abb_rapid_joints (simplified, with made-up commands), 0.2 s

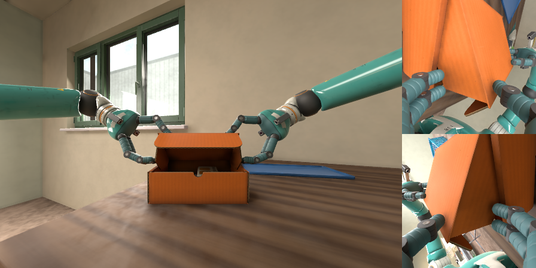R joints 117 75 -97 91 -14 57 -73, 531 -98 128, -14 85 -50, -21 -52 -83, 61, tips 0 -40 146, 12 38 147, -12 37 146. L joints 81 68 -41 90 -46 71 -49, 530 111 129, -14 -86 -50, 23 -51 83, 61, tips 0 40 146, 12 -39 146, -12 -38 147. Torso joints 364. Base. Head 0 0. Camera 182 0 159, 100 0 0, 0 -100 0
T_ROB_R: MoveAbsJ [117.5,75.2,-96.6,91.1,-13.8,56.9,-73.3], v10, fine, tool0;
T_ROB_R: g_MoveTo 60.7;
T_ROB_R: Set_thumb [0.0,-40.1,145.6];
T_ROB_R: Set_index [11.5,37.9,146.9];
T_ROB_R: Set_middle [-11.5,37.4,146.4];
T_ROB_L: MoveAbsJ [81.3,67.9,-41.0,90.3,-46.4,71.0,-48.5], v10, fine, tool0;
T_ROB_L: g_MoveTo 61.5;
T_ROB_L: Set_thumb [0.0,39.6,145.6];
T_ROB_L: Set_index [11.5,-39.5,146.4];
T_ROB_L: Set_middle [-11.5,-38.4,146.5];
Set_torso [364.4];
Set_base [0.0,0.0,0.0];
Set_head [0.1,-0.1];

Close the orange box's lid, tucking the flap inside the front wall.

T_ROB_R: MoveAbsJ [123.7,75.3,-101.2,94.2,-22.7,55.9,-68.1], v150, fine, tool0;
T_ROB_R: g_MoveTo 53.7;
T_ROB_R: Set_thumb [0.0,-36.7,145.1];
T_ROB_R: Set_index [11.5,36.3,146.3];
T_ROB_R: Set_middle [-11.5,35.8,146.4];
T_ROB_L: MoveAbsJ [87.2,70.3,-46.9,93.4,-51.9,72.2,-46.2], v150, fine, tool0;
T_ROB_L: g_MoveTo 60.2;
T_ROB_L: Set_thumb [0.0,39.6,145.3];
T_ROB_L: Set_index [11.5,-38.3,146.4];
T_ROB_L: Set_middle [-11.5,-38.0,146.5];
